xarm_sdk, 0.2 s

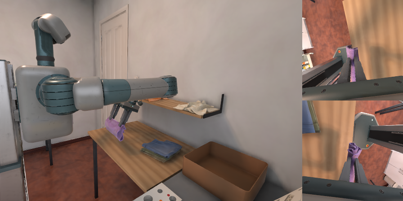R 459 66 203, -37 14 -92, -93 5 37, 12. L 466 237 202, -38 9 -92, 92 -6 -38, 12. Base. Camera -13 -791 564, 64 75 -19, 77 -64 4
right.set_servo_cartesian([459.0, 66.2, 202.9, 157.9, 6.1, -95.6])
right.set_gripper_position(83)
left.set_servo_cartesian([465.8, 237.5, 202.0, -157.6, -3.4, 85.1])
left.set_gripper_position(82)
base.move(0.0, 0.0, 0.0)

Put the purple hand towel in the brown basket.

right.set_servo_cartesian([449.7, 63.9, 194.9, 145.7, 5.3, -96.8])
right.set_gripper_position(56)
left.set_servo_cartesian([457.1, 235.9, 194.9, -146.2, -2.8, 84.5])
left.set_gripper_position(59)
